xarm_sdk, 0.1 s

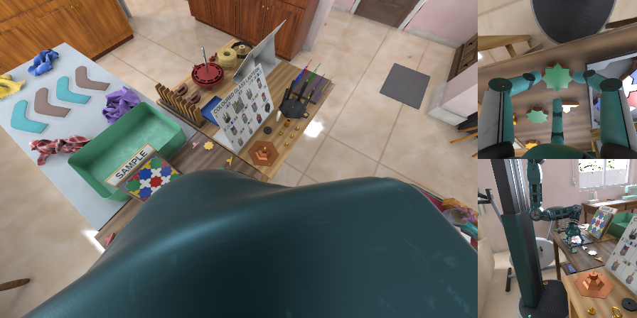R 274 -28 40, 0 0 -100, 26 97 0, 60, tips 0 -39 152, 33 19 152, -33 19 153. Base. Camera 84 -24 850, 37 -16 -91, -40 -92 0
arm.set_servo_cartesian([273.7, -28.2, 39.6, 179.8, -0.1, 164.8])
arm.set_gripper_position(345)
arm.move_thumb(0.0, -38.7, 152.2)
arm.move_index(32.8, 18.9, 152.4)
arm.move_middle(-33.2, 19.1, 152.6)
base.move(0.0, 0.0, 0.0)

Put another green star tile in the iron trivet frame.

arm.set_servo_cartesian([273.7, -28.2, 33.6, 179.9, -0.1, 164.9])
arm.set_gripper_position(346)
arm.move_index(32.8, 19.3, 152.4)
arm.move_middle(-33.1, 19.5, 152.6)
